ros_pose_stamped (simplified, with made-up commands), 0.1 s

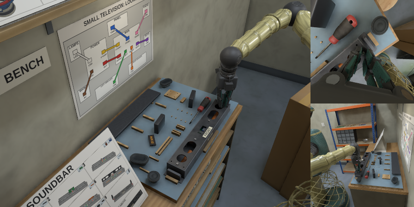R 519 -339 88, 0 0 -100, -98 -21 0, 15. Base. Camera 631 727 897, 15 -77 -62, -98 -18 -1
pose: {position: {x: 0.5186, y: -0.3389, z: 0.0880}, orientation: {x: 0.779, y: -0.627, z: -0.003, w: 0.001}}
gripper: {position: 0.0149}
base: {forward: 0.0000, left: 0.0000, turn_left: 0.000}

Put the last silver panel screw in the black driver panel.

pose: {position: {x: 0.5140, y: -0.3412, z: 0.0876}, orientation: {x: 0.898, y: -0.440, z: -0.003, w: 0.001}}
base: {forward: 0.0001, left: 0.0000, turn_left: 0.000}
